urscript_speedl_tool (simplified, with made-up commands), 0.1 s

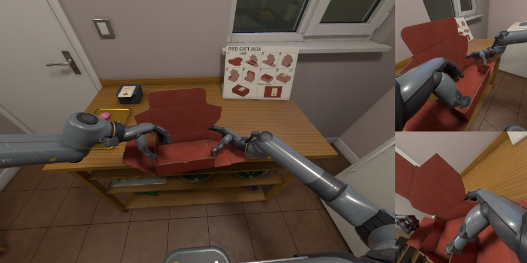R 46 489 410, -97 11 -22, -21 11 97, 96, tips 17 -20 118, 30 113 119, 6 114 120, -19 114 117. L -129 413 306, 45 88 -14, -48 11 -87, 52, tips 17 -12 123, 27 -81 124, 6 -81 124, -16 -81 121. Base. Head -4 47. Camera 1405, 0 73 68, 100 0 0

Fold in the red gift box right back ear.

right: speedl(in_tool([0.000, 0.000, 0.000, 0.00, 0.00, 0.00]), a=5)
right: rq_move(0)
right: set_thumb([0.000, 0.000, 0.000])
right: set_index([0.000, 0.000, 0.000])
right: set_middle([0.000, 0.000, 0.000])
right: set_ring([0.000, 0.000, 0.000])
left: speedl(in_tool([-0.058, 0.039, -0.074, -0.22, -0.27, 0.63]), a=5)
left: rq_move(117)
left: set_thumb([0.000, 0.000, 0.000])
left: set_index([0.000, 0.000, 0.000])
left: set_middle([0.000, 0.000, 0.000])
left: set_ring([0.000, 0.000, 0.000])
set_base([0.000, 0.000, 0.00])
set_head([0.00, 0.00])
